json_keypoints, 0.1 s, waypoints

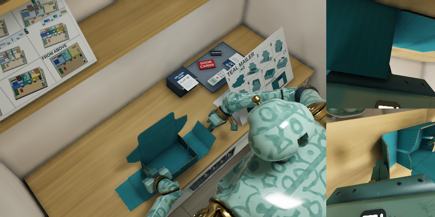R 399 -164 47, 14 56 -81, -4 82 56, 0. L 447 159 51, 83 -7 -56, 9 100 0, 2. Base. Camera -65 446 1365, 44 -35 -83, -67 -74 -5
{"right": {"points": [381.6, -231.4, 144.8, 399.0, -172.0, 41.5, 398.2, -155.5, 52.8]}, "left": {"points": [347.7, 167.5, 118.0, 447.8, 169.6, 51.0, 445.8, 147.6, 51.0]}, "base": [0.0, 0.0, 0.000]}

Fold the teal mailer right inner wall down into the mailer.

{"right": {"points": [385.5, -220.6, 138.0, 402.6, -163.6, 33.1, 401.8, -143.0, 47.1]}, "left": {"points": [348.3, 168.9, 105.5, 447.9, 168.5, 37.8, 445.8, 148.6, 37.8]}, "base": [-0.1, 0.0, -0.001]}
